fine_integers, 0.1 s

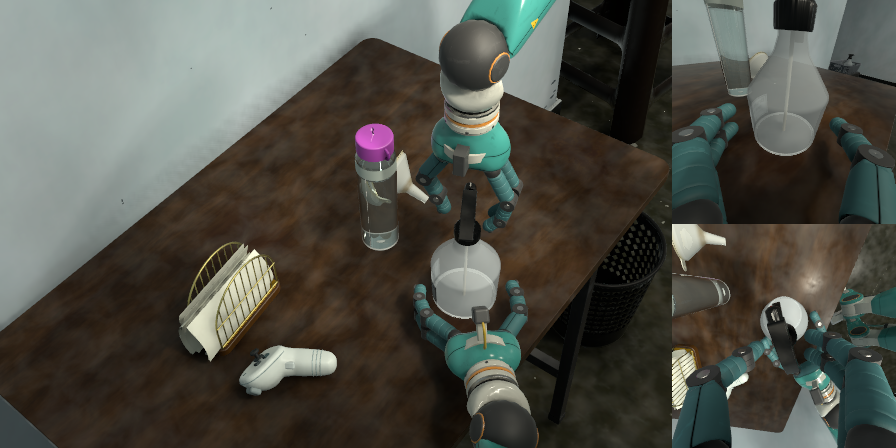R 390 -297 170, -1 0 -100, -91 41 1, 44, tips 0 -31 145, 12 30 147, -12 30 147. L 391 -263 38, 4 -98 -21, -100 -4 1, 105, tips 0 61 147, 12 -61 148, -12 -61 148. Camera 512 430 963, 4 -67 -74, -100 3 -8
38999,-29651,17000,16982,-26366,-47,4409,0,-3072,14524,1152,3047,14664,-1152,3047,14664,39093,-26251,3843,13986,-13319,11221,10511,0,6139,14706,1152,-6082,14781,-1151,-6082,14781

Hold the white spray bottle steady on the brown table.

39047,-29692,15654,16979,-26387,-49,4324,0,-3149,14519,1151,2942,14657,-1151,2942,14657,39218,-29097,3385,14050,-13321,11252,8819,0,5595,14719,1152,-5681,14794,-1151,-5681,14794
